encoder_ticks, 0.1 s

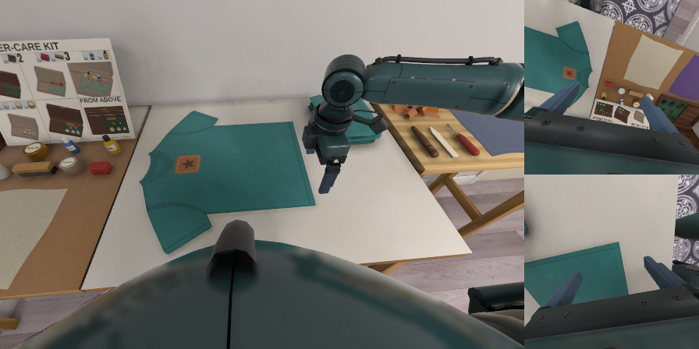R joints 90 45 -96 112 89 -85 -23, 415 -166 913, -1 0 -100, -100 0 1, 110. L joints -15 129 29 88 126 -97 20, 413 402 1191, 4 2 -100, -6 100 2, 110. Torso joints 376. Base. Head -6 52. Camera 104 -7 1298, 62 -6 -78, -10 -100 0
3075,2561,957,3324,3055,1086,1788,110,1880,3510,2374,3054,3477,943,2270,110,376,0,0,2048,1984,2635

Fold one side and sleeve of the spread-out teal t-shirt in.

3075,2561,956,3325,3055,1086,1789,110,1956,3461,2293,3084,3451,947,2251,110,376,0,0,2048,1985,2635
